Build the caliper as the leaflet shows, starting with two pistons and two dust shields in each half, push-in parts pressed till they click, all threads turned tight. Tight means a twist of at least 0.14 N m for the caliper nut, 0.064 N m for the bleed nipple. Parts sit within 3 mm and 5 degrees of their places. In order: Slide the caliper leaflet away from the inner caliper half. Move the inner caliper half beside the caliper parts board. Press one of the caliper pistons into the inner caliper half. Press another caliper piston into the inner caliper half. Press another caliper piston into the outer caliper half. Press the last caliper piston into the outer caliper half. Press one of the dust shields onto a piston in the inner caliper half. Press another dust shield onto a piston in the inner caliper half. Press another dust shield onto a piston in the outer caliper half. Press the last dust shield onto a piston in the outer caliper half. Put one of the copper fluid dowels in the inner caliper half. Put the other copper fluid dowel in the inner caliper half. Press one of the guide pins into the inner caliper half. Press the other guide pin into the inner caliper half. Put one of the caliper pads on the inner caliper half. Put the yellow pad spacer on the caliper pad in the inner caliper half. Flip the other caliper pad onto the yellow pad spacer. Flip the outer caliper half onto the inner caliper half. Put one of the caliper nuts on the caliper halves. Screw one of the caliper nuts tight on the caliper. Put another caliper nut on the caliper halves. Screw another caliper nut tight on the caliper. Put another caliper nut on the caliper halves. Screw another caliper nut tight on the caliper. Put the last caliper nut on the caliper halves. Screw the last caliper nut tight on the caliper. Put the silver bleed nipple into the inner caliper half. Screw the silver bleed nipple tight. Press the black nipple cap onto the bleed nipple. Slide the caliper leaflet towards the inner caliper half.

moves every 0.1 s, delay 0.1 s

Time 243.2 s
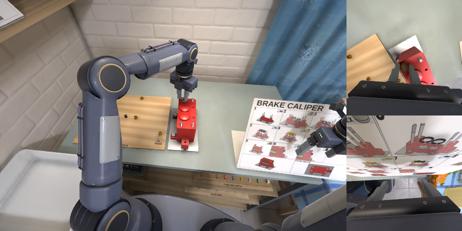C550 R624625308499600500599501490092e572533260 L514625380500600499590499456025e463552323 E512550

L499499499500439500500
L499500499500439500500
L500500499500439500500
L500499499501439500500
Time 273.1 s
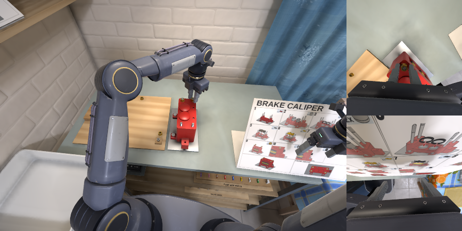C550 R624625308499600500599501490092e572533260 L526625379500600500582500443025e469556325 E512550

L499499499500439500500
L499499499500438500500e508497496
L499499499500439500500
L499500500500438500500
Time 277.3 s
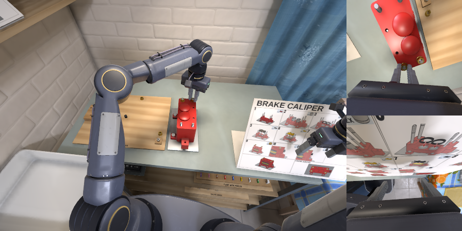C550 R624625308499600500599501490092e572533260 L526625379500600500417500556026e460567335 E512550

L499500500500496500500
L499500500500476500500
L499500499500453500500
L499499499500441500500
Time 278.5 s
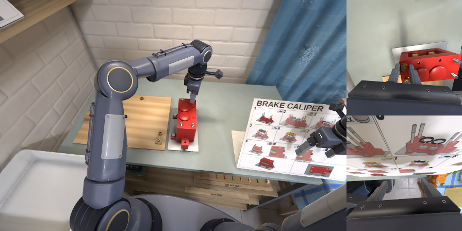C550 R624625308499600500599501490092e572533260 L526626379500600500490500400025e465559329 E512550

L499499499500438500500e507497496
L499499499500439500500
L499500499500438500500
L499499499500439500500
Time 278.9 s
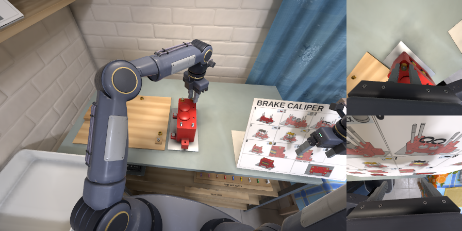C550 R624625308499600500599501490092e572533260 L525625379500600500578500437025e468557326 E512550

L499499499500438500500
L499499499500438500500
L499499499500440500500
L499499499500438500500
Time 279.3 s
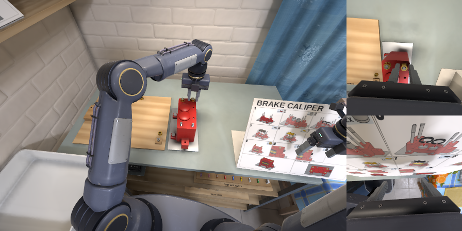C550 R624625308499600500599501490092e572533260 L525625379500600499600500508025e472555323 E512550

L499499500501439500500
L500499499501439500500e508497495
L499499499500439500500
L499500499500439500500
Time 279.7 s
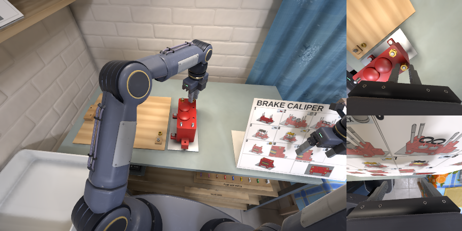C550 R624625308499600500599501490092e572533260 L525625379500600500549500587025e475553320 E512550

L499500499500442500475
L499499499500462500500
L499499499500485500500
hold
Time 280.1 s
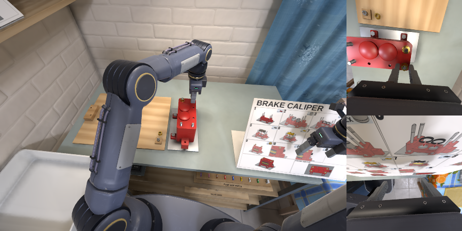C550 R624625308499600500599501490092e572533260 L525625379500600500507500600017e478552318 E512550

hold
hold
hold
hold
L499500499500524500500
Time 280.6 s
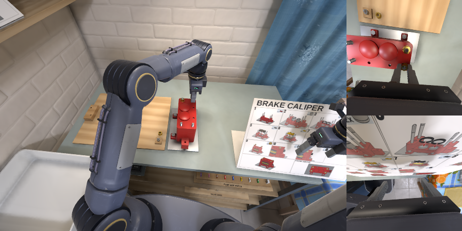C550 R624625308499600500599501490092e572533260 L526625379500600500507500600016e478552318 E512550

L499500499500549500500
L499500499500561500500
L499500499500561500500
L499500499499562500500
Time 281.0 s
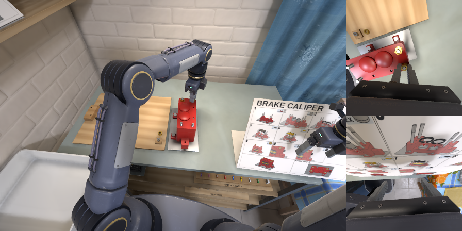C550 R624625308499600500599501490092e572533260 L526625379500600500566500575016e474553321 E512550

L499500499499563500500
L499500500500562500500
L499500500500561500500e489507510
L500500500500563500500
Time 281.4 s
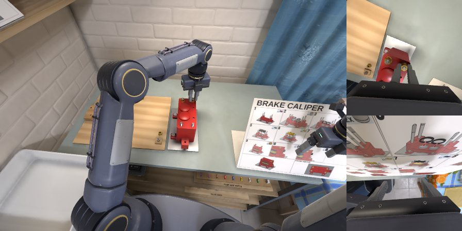C550 R624625308499600500599501490092e572533260 L525625379499600500600501497016e470555324 E512550

L500500500499563500500
L500500500499563500500
L500500500500562500500
L500500500500562499500
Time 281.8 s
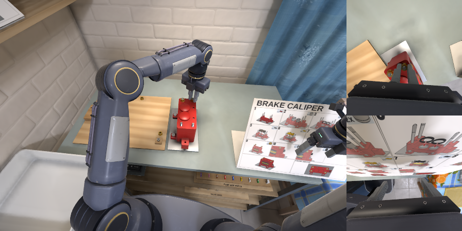C550 R624625308499600500599501490092e572533260 L525625379499600500560500420016e467558327 E512550

L500500499500561499500
L500500499500562499500
L500500499500562499500
L500500499500563499500e492510509
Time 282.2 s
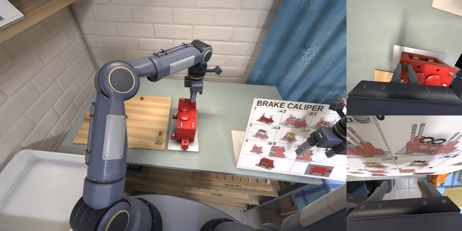C550 R624625308499600500599501490092e572533260 L525625379499600500477500403016e464560330 E512550

L500500499500562500500
L500500499500561500500
L500500499499562500500
L500500499499562500500
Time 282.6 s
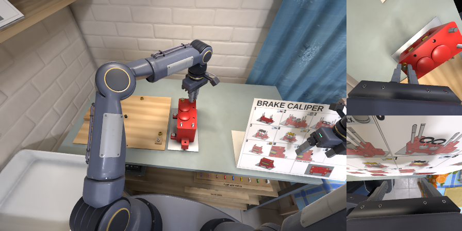C550 R624625308499600500599501490092e572533260 L525625379500600501411500455016e462564333 E512550

L500500499499563500500
L500500499500563499500e494511508
L500500499500558499510
L500499499500537500509
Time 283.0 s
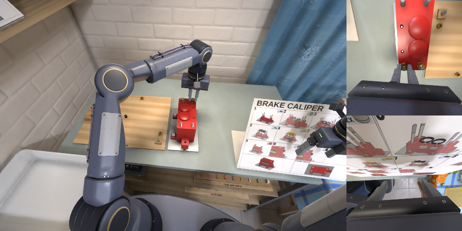C550 R624625308499600500599501490092e572533260 L526626379500600500409500542016e460567335 E512550

L499499499500514500500
hold
hold
hold
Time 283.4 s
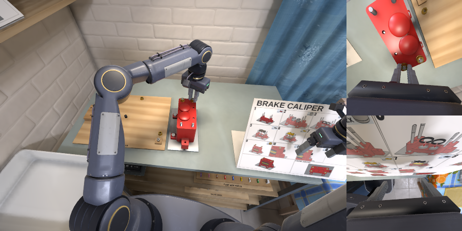C550 R624625308499600500599501490092e572533260 L525626379500600500421500561016e460568336 E512550

hold
hold
L499500499500496500500
L500500499500476500500
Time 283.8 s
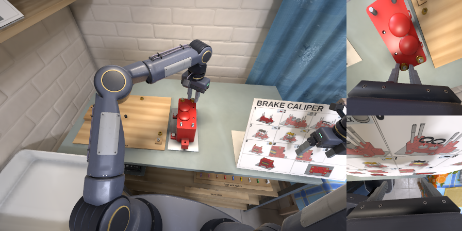C550 R624625308499600500599501490092e572533260 L525625379500600500420500560025e460568336 E512550

L500499499500454500500
L499499499500441500500
L499499499500439500500e504494495
L499499499500438500500
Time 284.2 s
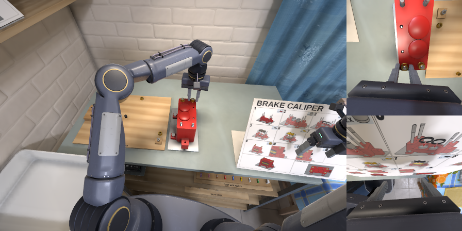C550 R624625308499600500599501490092e572533260 L525626379500600500400500500025e461565334 E512550

L500499499500439500500
L499499499501438500500
L499499499501438500500
L499499499500439500500e505495496
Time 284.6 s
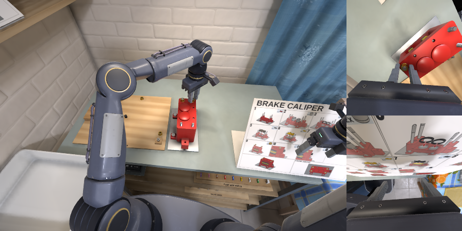C550 R624625308499600500599501490092e572533260 L526625379500600501435500424025e464561330 E512550

L499500499500438500500
L499500500500439500500
L499499499500439500500
L499498499500438500500
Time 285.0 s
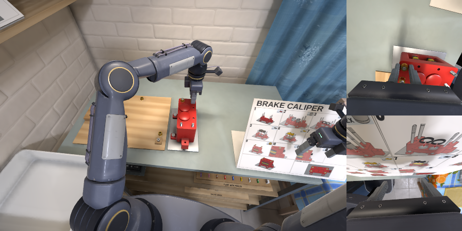C550 R624625308499600500599501490092e572533260 L526626379500600500517500402025e466559328 E512550

L499499499500439500500
L500499499500438500500
L499500499500439500500
L499499499500439500500e506497495
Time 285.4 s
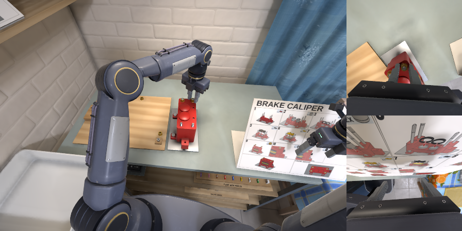C550 R624625308499600500599501490092e572533260 L526626379500600500591500460025e470556325 E512550

L499499499500439500500
L499499499500438500500
L499499499500439500500
L499500499500439500500
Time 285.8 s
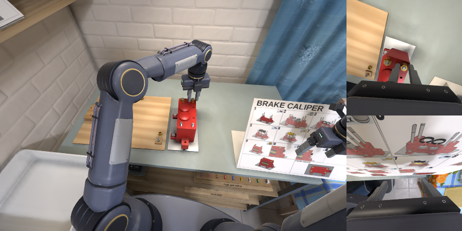C550 R624625308499600500599501490092e572533260 L526626379500600499594500535025e473554322 E512550

L499499499500439500500
L499499499500439500500
L499499499501444500475
L499500499501462500500
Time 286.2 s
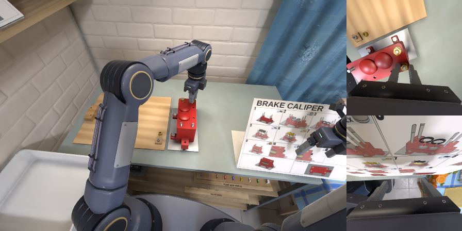C550 R624625308499600500599501490092e572533260 L525625379500600499535500594025e477552319 E512550

L499499499500485500500
L499499500
hold
hold
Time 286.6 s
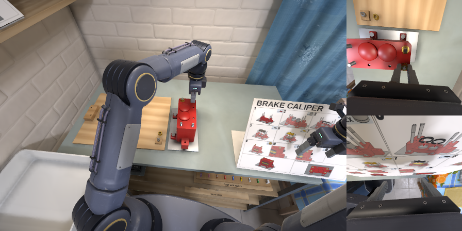C550 R624625308499600500599501490092e572533260 L526626379500600500513500599016e478552319 E512550

hold
hold
L499500499500524500500
L499500499500548500500e490505509
L499500499500560500500
